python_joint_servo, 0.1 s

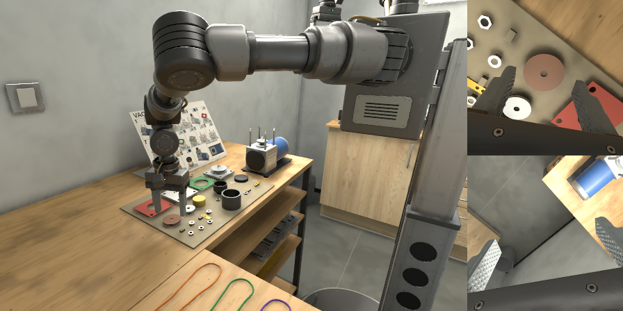R joints 170 37 -125 119 -83 60 -173, 337 -302 532, 0 0 -100, 53 85 1, 110. L joints 95 52 -126 91 -57 2 60, 501 453 48, 0 0 -100, 93 36 0, 66. Torso joints 820. Base. Camera -8 886 444, 53 -78 -34, -83 -56 0
right.servo_j([2.962, 0.649, -2.189, 2.083, -1.453, 1.053, -3.011])
right.gripper.move(0.110)
left.servo_j([1.654, 0.911, -2.204, 1.587, -1.000, 0.038, 1.046])
left.gripper.move(0.066)
torso.move(0.820)
base.move(0.000, 0.000, 0.000)

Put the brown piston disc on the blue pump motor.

right.servo_j([2.962, 0.649, -2.190, 2.082, -1.453, 1.053, -3.012])
left.servo_j([1.641, 0.909, -2.204, 1.583, -0.990, 0.033, 1.045])
